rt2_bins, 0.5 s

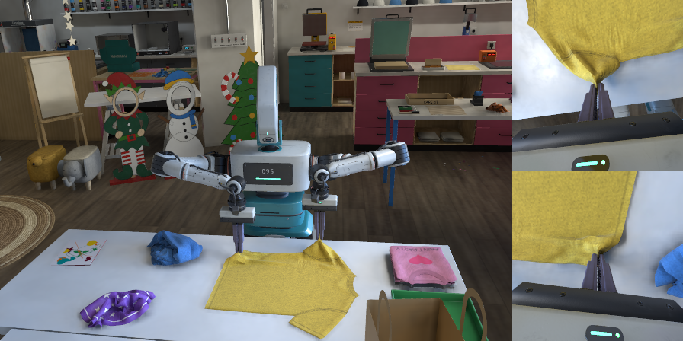R 377 -85 804, 6 0 -100, 0 -100 0, 4. L 292 216 829, 0 0 -100, -1 -100 0, 5. Base. Camera 1930 280 1725, -92 -17 -35, -17 99 -4

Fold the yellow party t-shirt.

0 124 128 127 128 123 128 255 126 129 127 128 128 128 242 128 128 128
